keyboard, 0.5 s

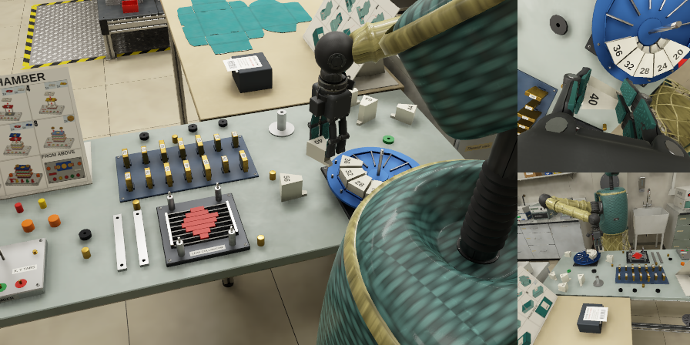R 152 748 1006, 0 100 -1, 52 -1 -85, 52. Base. Camera 899, -1 64 77, 100 1 0

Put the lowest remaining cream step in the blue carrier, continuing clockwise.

> d81 f16 w51 q11 x10
